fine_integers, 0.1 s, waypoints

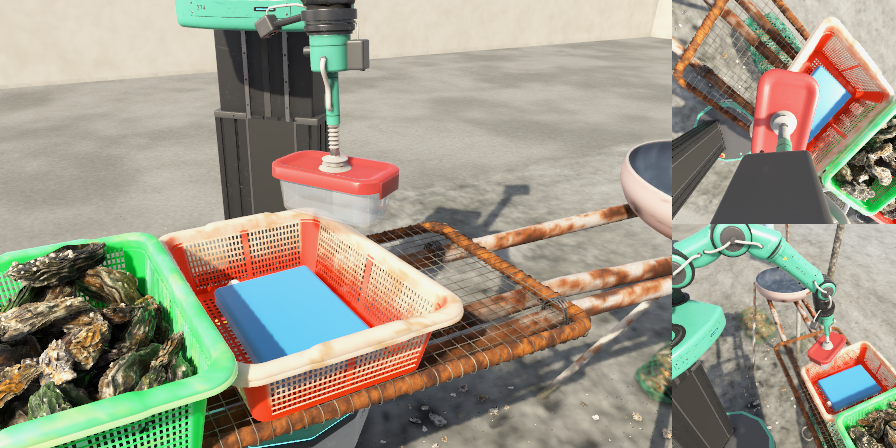R 466 352 201, 8 6 -100, 100 1 8, 0. Camera 1137 578 449, -86 -29 -42, -32 95 0
46557,35210,20135,21995,22253,1553,0

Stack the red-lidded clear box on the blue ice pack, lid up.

53117,33734,19760,25033,18478,1601,0
